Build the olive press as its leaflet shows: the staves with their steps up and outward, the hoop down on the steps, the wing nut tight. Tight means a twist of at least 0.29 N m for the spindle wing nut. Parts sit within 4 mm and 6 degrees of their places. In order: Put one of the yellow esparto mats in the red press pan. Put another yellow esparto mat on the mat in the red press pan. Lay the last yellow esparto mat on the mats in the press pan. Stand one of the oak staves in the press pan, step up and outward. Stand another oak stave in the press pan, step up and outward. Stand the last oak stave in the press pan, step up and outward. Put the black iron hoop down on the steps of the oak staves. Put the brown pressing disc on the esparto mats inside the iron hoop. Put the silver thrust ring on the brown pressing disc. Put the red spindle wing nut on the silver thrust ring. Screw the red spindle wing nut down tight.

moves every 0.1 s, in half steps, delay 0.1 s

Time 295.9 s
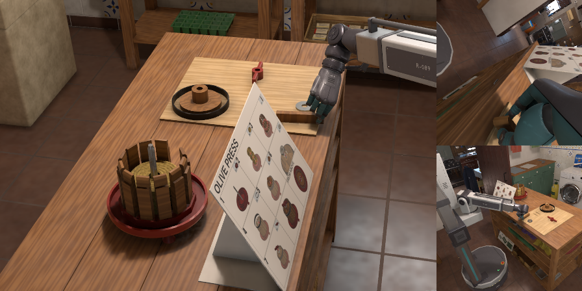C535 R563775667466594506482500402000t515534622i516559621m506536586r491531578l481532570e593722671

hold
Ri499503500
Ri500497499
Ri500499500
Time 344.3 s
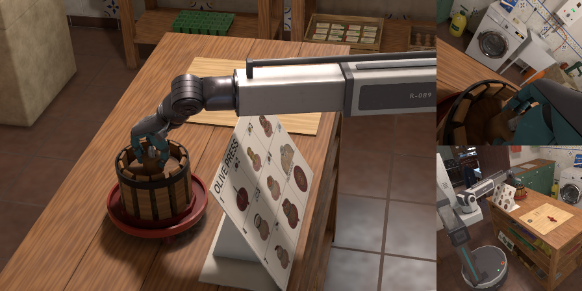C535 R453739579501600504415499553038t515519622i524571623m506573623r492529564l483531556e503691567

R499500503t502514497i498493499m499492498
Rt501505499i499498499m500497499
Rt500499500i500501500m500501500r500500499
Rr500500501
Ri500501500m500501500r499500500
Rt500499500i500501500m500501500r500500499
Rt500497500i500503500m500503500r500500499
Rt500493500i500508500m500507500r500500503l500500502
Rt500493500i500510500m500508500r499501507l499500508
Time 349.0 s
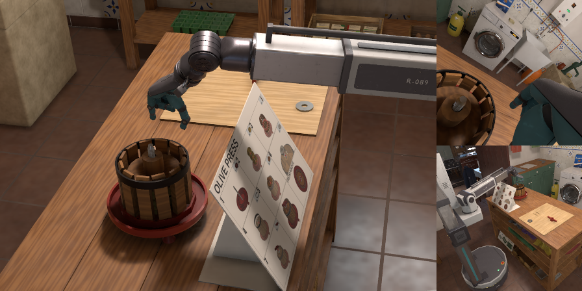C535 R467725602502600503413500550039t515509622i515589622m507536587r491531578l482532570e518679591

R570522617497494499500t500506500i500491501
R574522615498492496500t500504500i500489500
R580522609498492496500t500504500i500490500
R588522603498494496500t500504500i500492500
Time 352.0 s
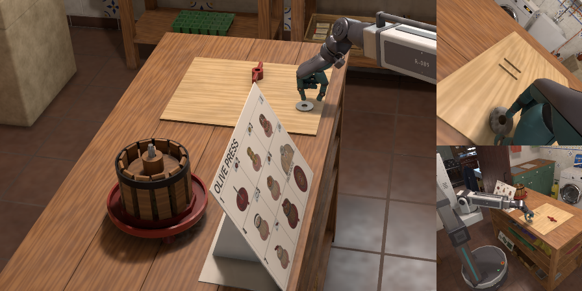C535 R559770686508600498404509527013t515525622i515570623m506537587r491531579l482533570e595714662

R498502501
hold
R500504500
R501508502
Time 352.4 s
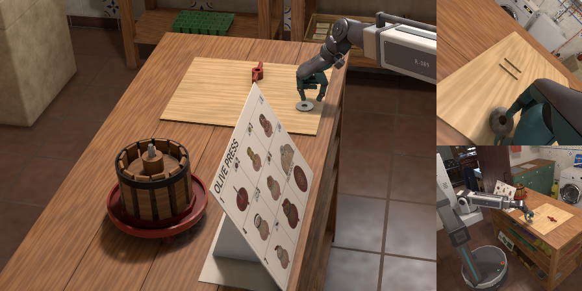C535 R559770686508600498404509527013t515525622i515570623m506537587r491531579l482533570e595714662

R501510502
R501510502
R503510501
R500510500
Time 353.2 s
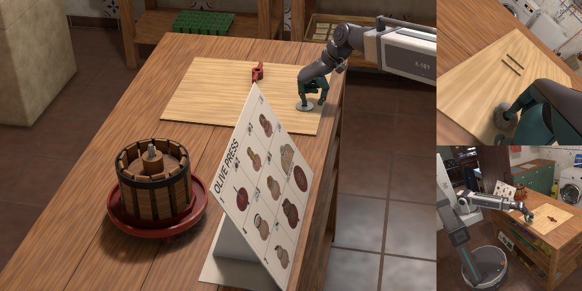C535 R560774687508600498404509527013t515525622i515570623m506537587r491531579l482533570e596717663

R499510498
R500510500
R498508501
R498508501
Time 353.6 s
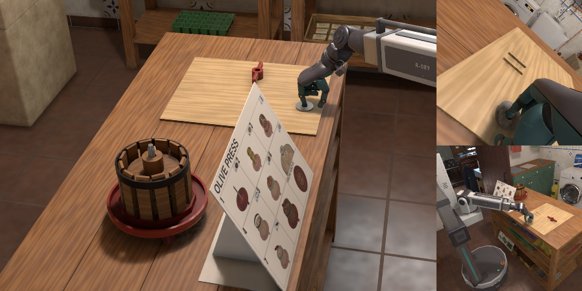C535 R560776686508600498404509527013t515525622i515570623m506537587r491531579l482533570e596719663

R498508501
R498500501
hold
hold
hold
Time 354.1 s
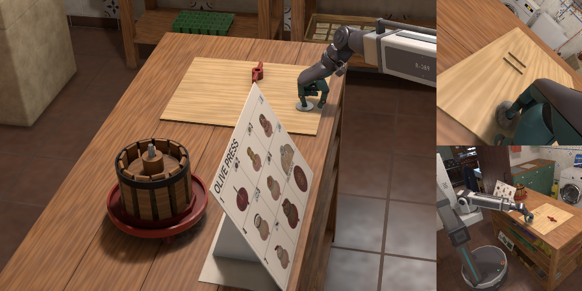C535 R560776686508600498404508527013t515525622i515569623m506537587r491531579l482533570e596719663

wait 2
R502500517
R507500535
R511502549
R512502555
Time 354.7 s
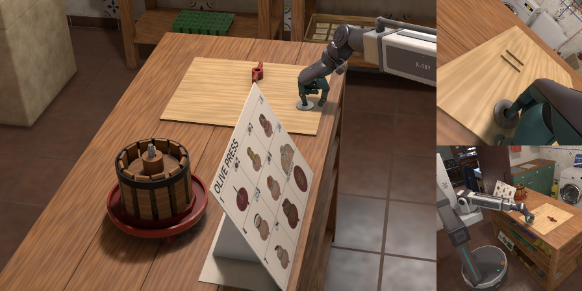C535 R561776691508600498404509526013t515525622i515569623m506537587r491531579l482533570e597719669

R515500560
R515500560
R515502560i500501501
R514500559
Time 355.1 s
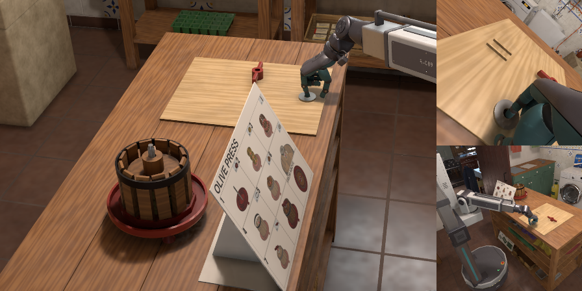C535 R565776704508600497404509526013t515525622i515569623m506537587r491531579l482533570e599719681

R514500559i500501500
R514500559
R515502560
R513502561
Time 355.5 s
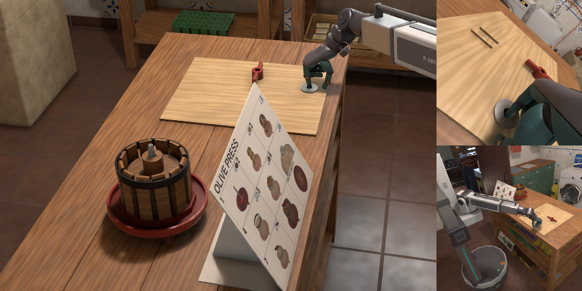C535 R568776716508600497404509526013t515525622i515570623m506536587r491531579l482533570e601720693

R514502559
R514502559
R514502559i499500500
R515502560
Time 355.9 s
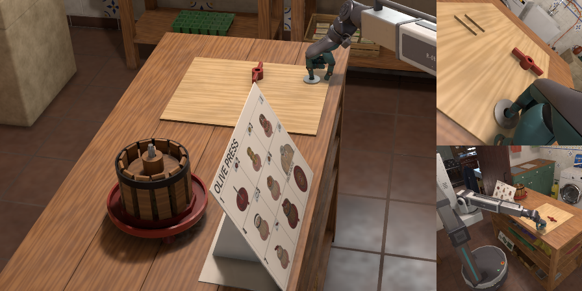C535 R571776729508600497404508526013t515525622i515570623m506536587r491531579l482533570e603720705

R515502560
R514502559
R513502552
R509502545
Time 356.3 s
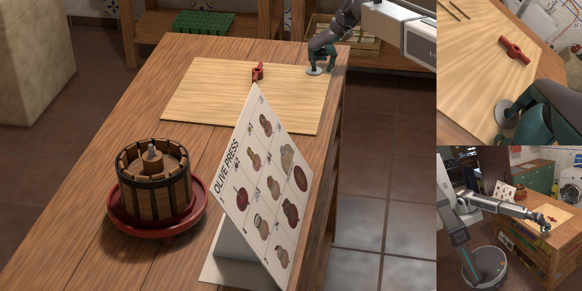C535 R575776741508600497404508526013t515525622i515570623m506536587r491531579l482533570e606720717

R507504533
R503506523i500501499
R502508517
R500506513
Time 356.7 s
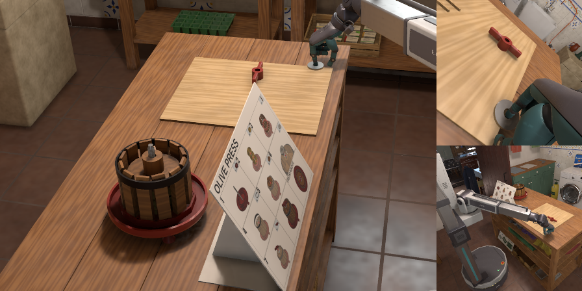C535 R576777748508600497404508526013t515525622i515570623m506537587r491531579l482533570e607721722

R499488507t500496500i500504501
R496476502498500501500t500493500i500507501
R487476505489500508500t500490500i500510501
R478486510479502516500t500489500i500510500
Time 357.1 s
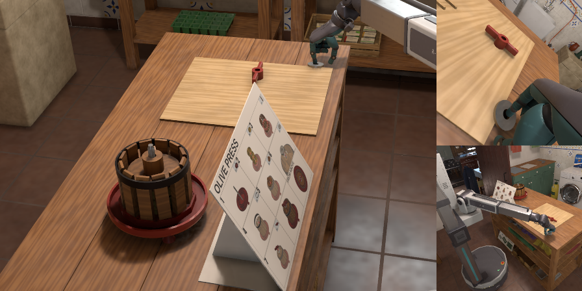C535 R576774750507600496404508526021t515520622i515575623m506537587r491531579l482533570e607719725

R477492512478502519500t500489499i500510499
R480496509482500517500
R489498504489500508500t500496500
hold
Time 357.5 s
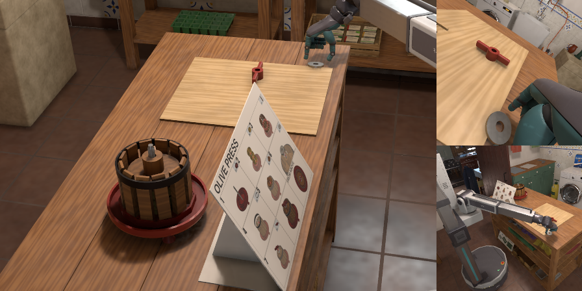C535 R571772751495598482403500526037t515509621i515586623m506537587r491531579l482533570e608721733

hold
R497500499
R497502499
R496504497498500501500
R497508495496500502500
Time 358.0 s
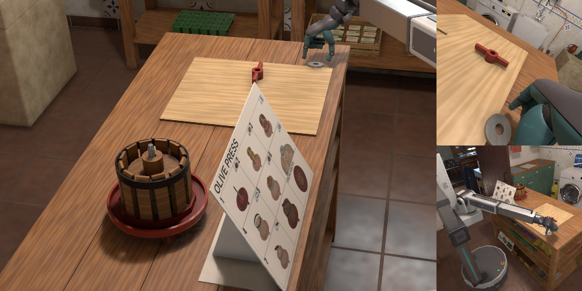C535 R571772751495598481404500526039t515508622i515586623m506537587r491531579l482533570e608721733

R498510496496500500500
R498510496
R498508496497500499500
R498508496
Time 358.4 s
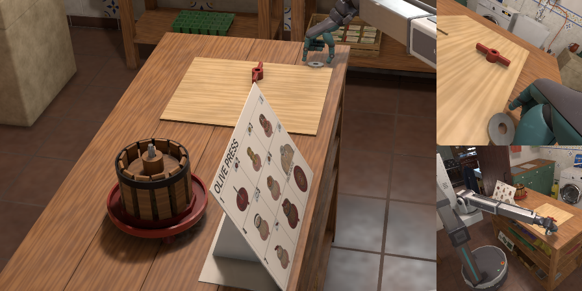C535 R571775751495598478404501526039t515508622i515586623m506537587r491531579l482533570e608723733

R497508499
R497508499
R497508499
R497508499
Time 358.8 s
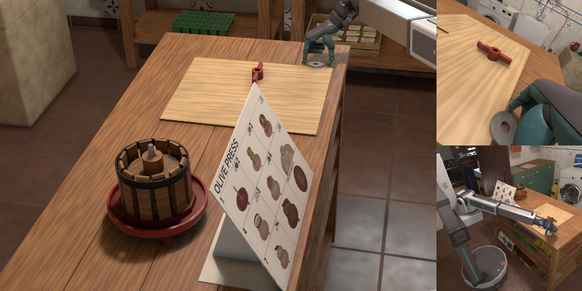C535 R571776750495597478404501526039t515508622i515586623m506537587r491531579l482533570e608725734

R497508499
R499510498
R499510498
R497508499
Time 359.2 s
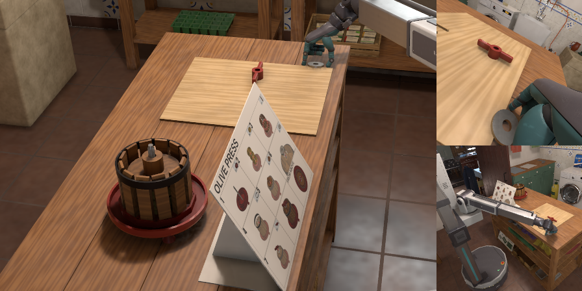C535 R571778750495597478404501526038t515508622i515586623m506537587r491531579l482533570e608726734

R497500499
hold
hold
hold
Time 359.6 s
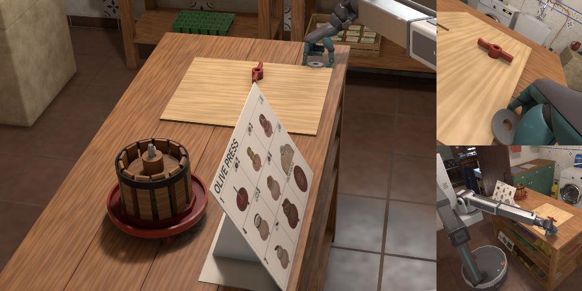C535 R571778750495597478404501526038t515508622i515586623m506537587r491531579l482533570e608726734

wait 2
Rt500504500i500496500
R497498499t500506500i500494500
Rt500505500i500496500
Ri500495500
Ri500493500
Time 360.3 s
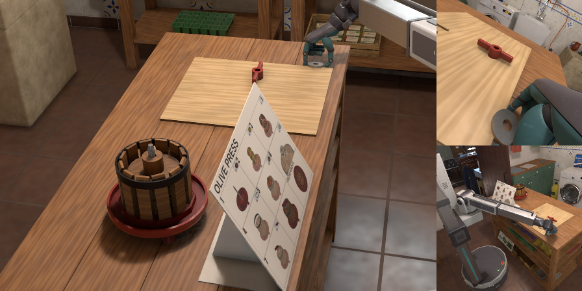C535 R571778750495597478404501526031t515513622i515581623m506537587r491531579l482533570e608726734

Rt500501500
Rt500503500i500494500
Rt500500499i500499500
Rt500506499i500494500m500499499r500500498l501500499
Rt501512498i501488499m500498496r500499496l501499496
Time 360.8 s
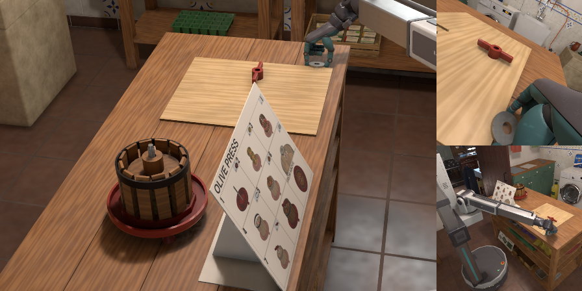C535 R571778750495597478404501526028t515513622i515576623m506536587r491531578l482533570e608726734

Rt501516498i501484498l502499496
Rm500498496r500499496l502499496
Rt501516497i502483498m501498496r500499496l502500496
Rm501498496r500499496l501499496
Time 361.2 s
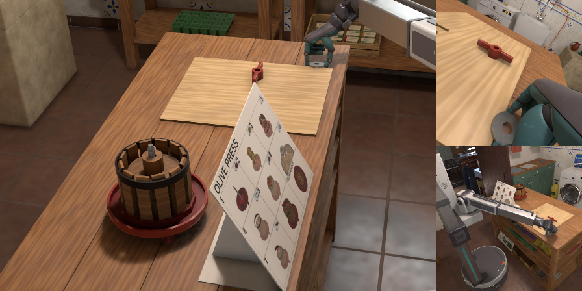C535 R571778750495597478404501526024t515515622i515575623m506534582r492530574l483531565e608726734

Rm500499496r500499496l501499496
Rm500499496r500499496l500499496
Rm500499496r500499496
R496492497m500499496r500499496l500500498
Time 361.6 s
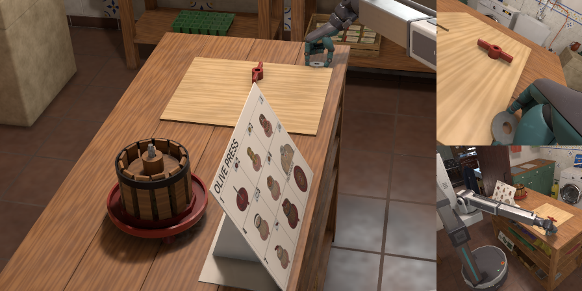C535 R571778750495597478404501526023t515515622i516575623m507532577r492529569l483530560e608726734

R495478496m500499496r500499496l500501498
R489462483
R476448468m500500497r500500496
R460444444
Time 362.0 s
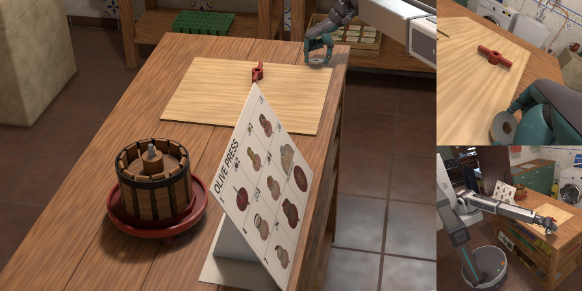C535 R569771747495597478404501527023t515515622i516575623m507531573r492528566l483531557e606720730

R444450421
R432456405m500501498r500501498l501500500
R426464397502500499500
R424468393504500500500
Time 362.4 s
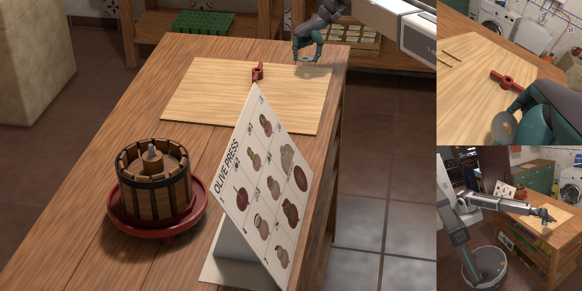C535 R556761728495598479404501527023t515515622i516575623m507532570r492529565l483531556e595711712

R426468393504500500500
R426468394
R425470395504500500500
R425470395
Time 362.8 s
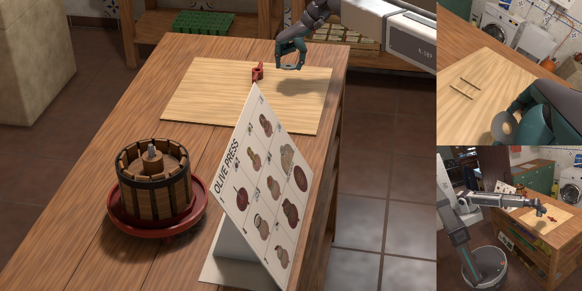C535 R540755706496598482404501527024t515515622i516575623m507532570r492529565l484531556e583705689

R426468394504498500500
R426468394504498498500
R426470394504500498500
R425470395504500500500
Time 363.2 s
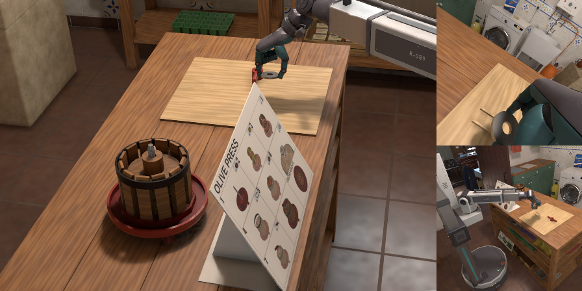C535 R525748683497599486404501527024t515515622i516575623m507532570r492529565l484531556e570699667

R425470395504500500500
R426470394
R426468394503500501500
R425470395504500500500
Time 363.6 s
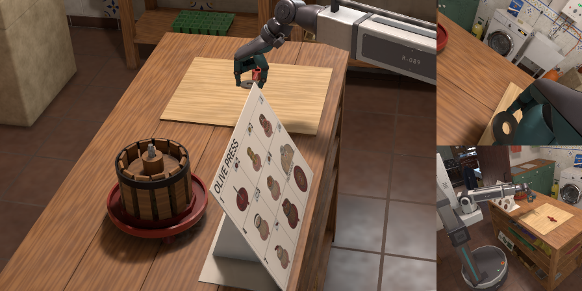C535 R509742661498599489404501527024t515515622i516575623m507532570r492529565l484531556e558693647

R426470397504500500500
R426470397504500500500
R426470394
R426470394504498500500
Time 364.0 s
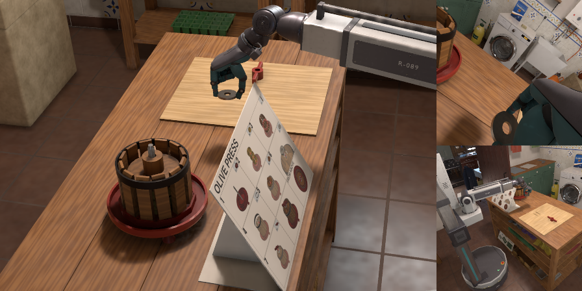C535 R494735638499600493404501527024t515515622i516575623m507532570r492529565l484531556e545688627

R426470394504498500500
R426470397504500500500
R426468397
R427470396504500498500
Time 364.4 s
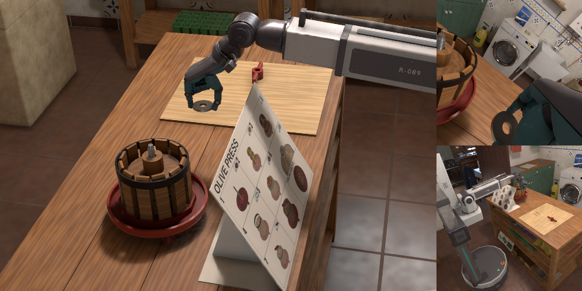C535 R478729616499600496404500527024t515515622i516575623m507532570r492529565l484531556e530682607

R427470396504500500500
R426470397503498501500
R427472399503498501500
R433478407
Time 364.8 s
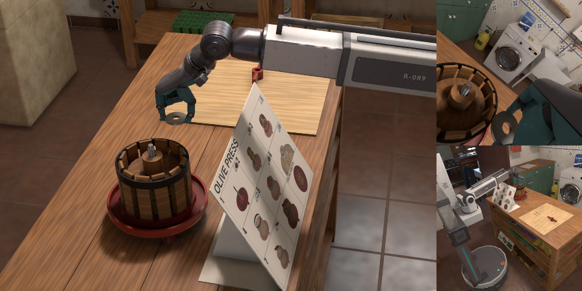C535 R463723593500600500404500527024t515515622i516575623m507532570r492529565l484531556e515677588

R443486417500500500500
R458500439
R473512462
R487514484
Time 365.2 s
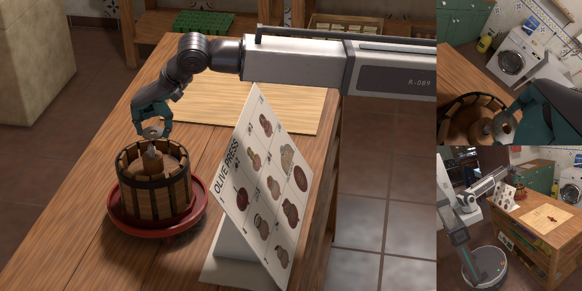C535 R453722579501600500404500527024t515515622i516575623m507532570r492529565l484531556e506676576

R495508496
hold
hold
hold
Rt502516497r500500498
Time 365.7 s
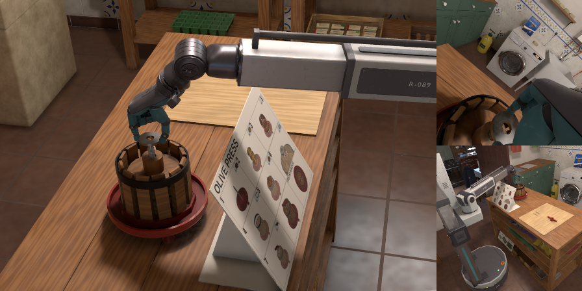C535 R453723578500600500404500527024t515515622i516575623m507532570r492529565l484531556e505677575

hold
R501498506
hold
hold
hold
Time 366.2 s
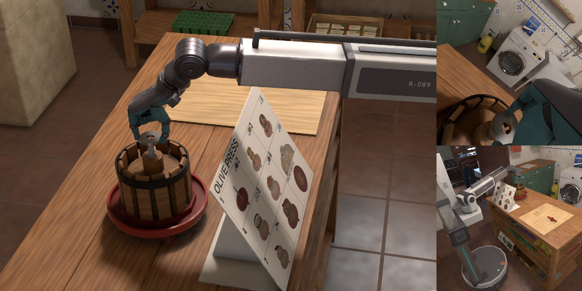C535 R453723579500600500404500527024t516515622i516575623m507532570r492529564l484531556e505677576

R498508501504500500500
R498518501506500499500
R498522501505500497500
R499520503
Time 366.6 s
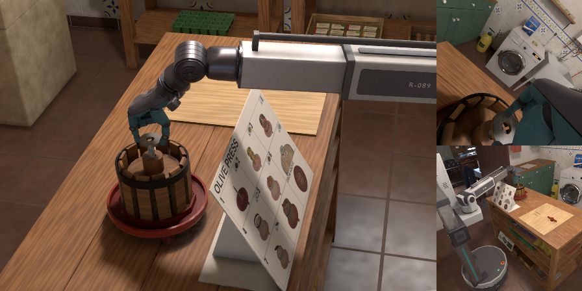C535 R453726579501600503404500527024t516515622i516575623m507532570r492529564l484531556e505680574

R501520502
R501522502
R501524502
R499522503
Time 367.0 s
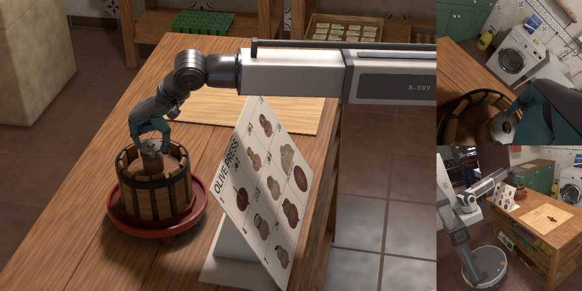C535 R453731579502600504404501527024t516515622i516575623m507532570r492529564l484531556e505684574

R499520503
R499516503
R501510502
hold
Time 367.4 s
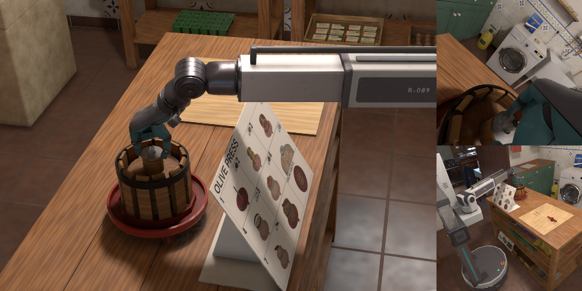C535 R453735579501600503404500527024t516515622i516575623m507532570r492529564l484531556e505687574

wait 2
Rt500508499i500492499r500500499
Rt501500500i501500500r500500499l500500499
Rt500499500i500501500r499500500l499500500
Rr499500500l500500501
Rt500499500i500501500r500501500l500500501
Rt500499500r501500500
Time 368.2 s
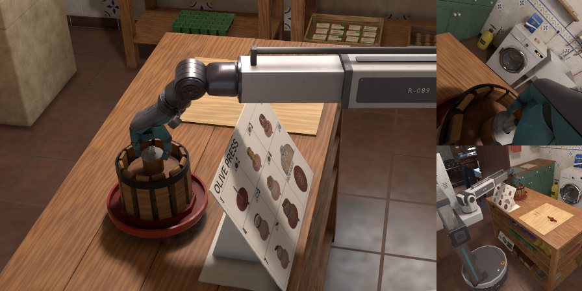C535 R453735579501600503404500527027t516513622i516578623m507532570r492529565l483531556e505687574

Rt500495500i500505500m500500501l501500501
Rt500492500i500509500m500501508r500500506l500500506
Rt499494500m500501511r499501507l500500509
Rt499499500i500504500m500502511r499501505l499501510
Rt499502500i499501500m499503508r499501503l499501505
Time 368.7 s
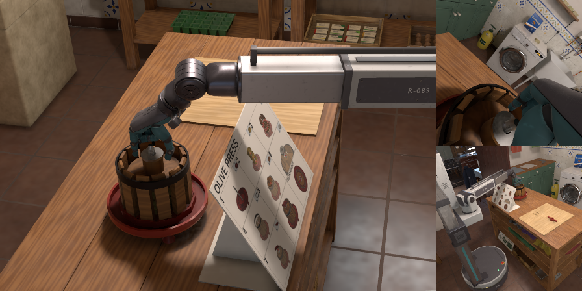C535 R453735579501600503404500527038t516506622i516586623m507533580r492529572l483531564e505687574

Rt499503500m499503506r499501503l499501504
Rr500501503
Rr500501503
Rt500501500i500499500m500500501r500501503l501501502
R499492503m500500501
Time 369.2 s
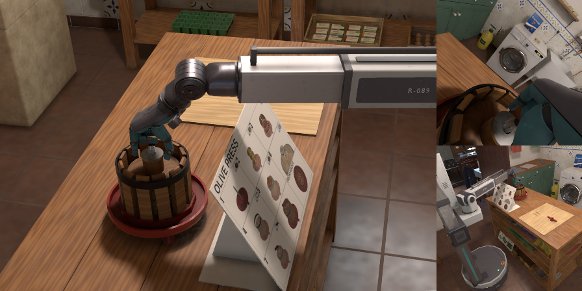C535 R453735579501600503404500527037t515509622i515586623m506536586r492531576l481532568e505687574

R499476503
R499458503l500500501
R499442503l500500501
R499440503l500500501
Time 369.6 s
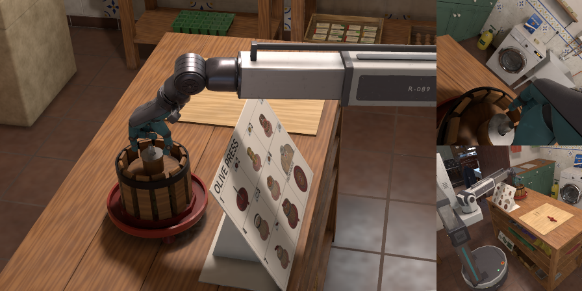C535 R453729579501600503404500527036t515510622i515585623m506536587r491531578l482533569e505680574

R501454502l500500501
R499470503
hold
hold
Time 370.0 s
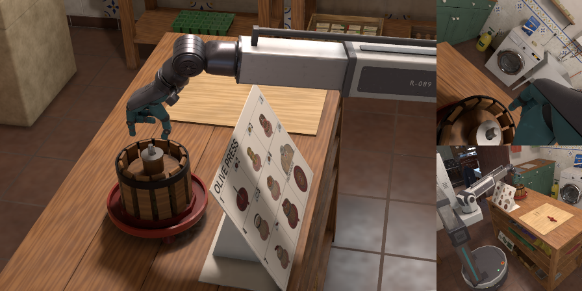C535 R453720579501600503404500527036t515510622i515585623m506536587r491531578l482532570e504674574

hold
Rt500499500i500502500m500500501
Rt500495500i502506499m499505507
Rt500488500i505512498m499521526
Rt500484500i504515497m499552535
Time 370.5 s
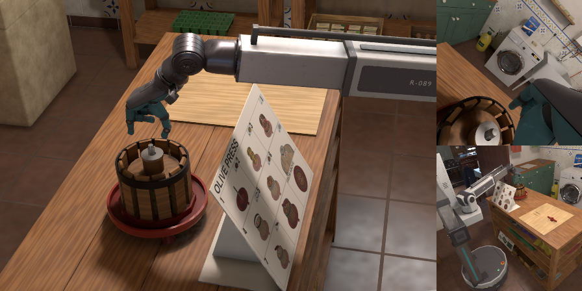C535 R453720579501600503404500527047t515505622i517591622m505542597r491531578l482532570e504674574

Rt500485500i506512497m501560527
Rm501541511
Rm501523500
hold
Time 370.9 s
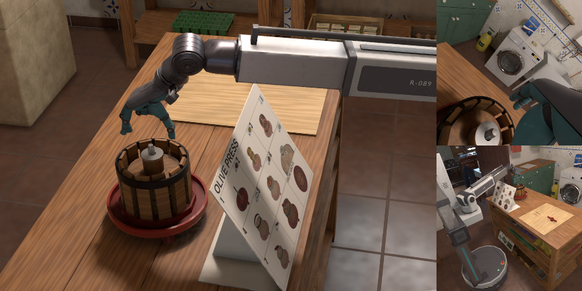C535 R453720579501600503404500527093t514490622i523603619m506599624r491531578l482532570e504674574

hold
R508504519t501504500i501497501m500496500
R516508537t501507500i500494502m500492500
R525514559t500510500i500491503m500489500
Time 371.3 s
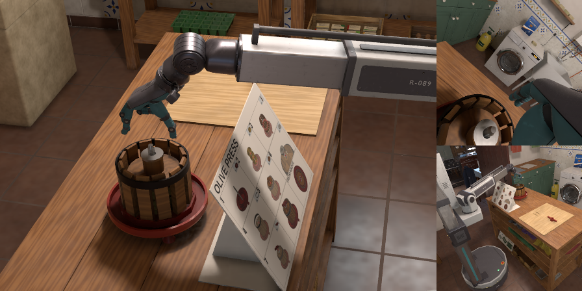C535 R454721582501600504404500527092t515494622i524600620m506600623r491531578l482532570e506675577

R532520576t500510500i500490503m500489500
R543526595t500510500i500490502m500489500
R548530608t500510500i500489501m500489500
R551532614498500501500t500509500i500489501m500489500
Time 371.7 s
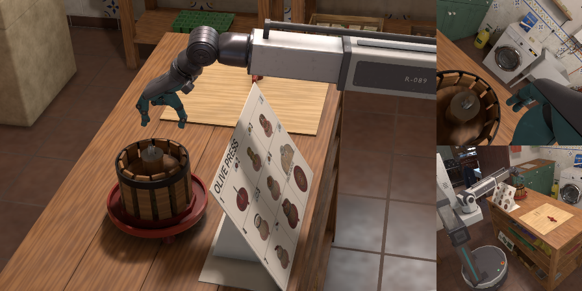C535 R463726601501600503404500526066t515506622i524587623m506586623r491531578l482532570e514679593

R551532614t500508500i500495500m500495500
R551532614t500507500i500497500m500496500
R551532614t500506500
R549530615500500500500t500500499i500497500
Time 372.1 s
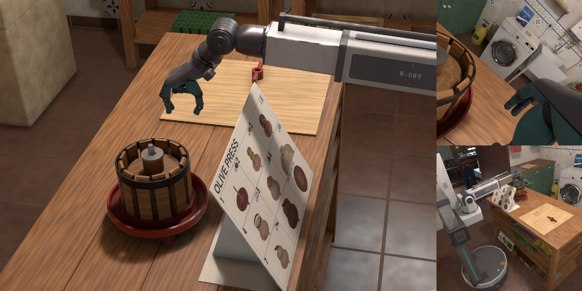C535 R473733625501600502403500526050t515515623i524581623m506579623r491531578l482532570e525685613

R549532615t500501500
R551532614t500501499i500499500m500498499
R551532615500500500500t501513498i500495500m500492498r500499497l501499498
R551532614t499500500i500499500m501500500r499500500l500500501
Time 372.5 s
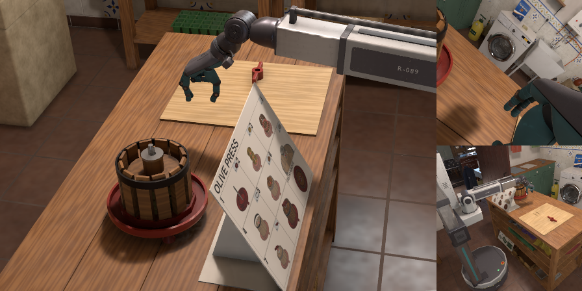C535 R484740649500600502403500526043t516519622i524578623m506576622r491531578l482532569e534691634

R549532615t500504500i500497500m500499500r500500499l501500501
R549532615500500500500t499495501i500502500m500505501r500500501l500501502
R551532614
R550532612
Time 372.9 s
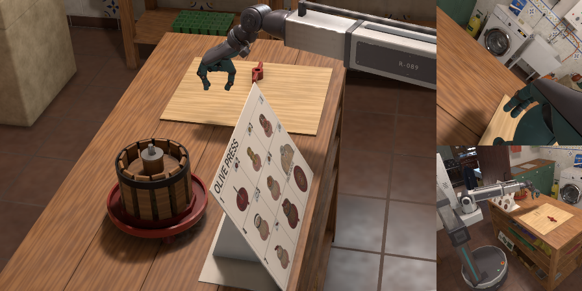C535 R495747673500600501403500525044t515518622i524578623m506578623r491531578l482532570e543697655

R550530612499500498500t500498500
R550532612
R551532614500500500500
R551532614
